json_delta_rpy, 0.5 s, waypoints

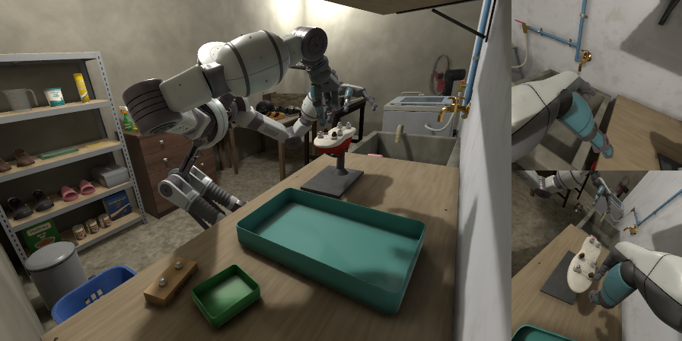R 639 -348 283, 8 -9 -99, 46 89 -4, 15, tips 21 33 153, 23 83 155, 8 54 92. L 796 209 222, 19 -71 -68, -97 -23 -3, 119, tips 21 13 152, 30 -130 154, 6 -130 154. Camera 648 -1241 467, -27 89 -37, 96 25 -8

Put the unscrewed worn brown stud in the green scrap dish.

{"right": {"position": {"x": 4.1, "y": 11.5, "z": -0.1}, "rotation": {"roll": 2.6, "pitch": -0.4, "yaw": -33.6}, "grip": 0.13, "thumb": {"thumb_x": 0.1, "thumb_y": -0.1, "thumb_z": 0.0}, "index": {"index_x": -0.1, "index_y": 0.3, "index_z": 0.0}, "middle": {"middle_x": -0.1, "middle_y": -0.1, "middle_z": 0.0}}, "left": {"position": {"x": 0.1, "y": 0.0, "z": 0.0}}}
